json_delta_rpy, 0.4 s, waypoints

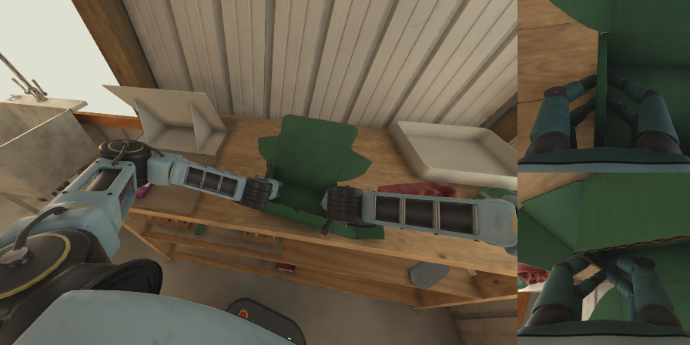R 495 -92 912, 59 -13 -80, 22 98 1, 0, tips 18 -7 130, 19 5 130, -19 8 129, -19 -1 128. L 505 143 886, 69 7 -72, 7 -100 -3, 10, tips 19 14 129, 19 -12 128, -19 -13 128, -19 11 128. Base. Head 22 48. Camera 121 28 1397, 62 25 -74, 38 -93 0

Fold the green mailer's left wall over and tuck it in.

{"right": {"position": {"x": 0.0, "y": 3.7, "z": -6.5}, "rotation": {"roll": -0.2, "pitch": 0.5, "yaw": 0.5}, "thumb": {"thumb_x": 1.0, "thumb_y": 23.0, "thumb_z": -14.0}, "index": {"index_x": -4.0, "index_y": -30.0, "index_z": -21.0}, "middle": {"middle_x": 0.0, "middle_y": -31.0, "middle_z": -22.0}, "ring": {"ring_x": 0.0, "ring_y": 27.0, "ring_z": -21.0}}, "left": {"position": {"x": 1.1, "y": 1.1, "z": -10.5}, "rotation": {"roll": 0.2, "pitch": -2.6, "yaw": -0.4}, "grip": 0.00, "thumb": {"thumb_x": 0.0, "thumb_y": -7.7, "thumb_z": -2.0}, "index": {"index_x": 0.0, "index_y": 13.4, "index_z": -4.7}, "middle": {"middle_x": 0.0, "middle_y": 10.8, "middle_z": -3.6}, "ring": {"ring_x": 0.0, "ring_y": -11.2, "ring_z": -3.8}}, "head": {"pan": -0.1, "tilt": 0.0}}
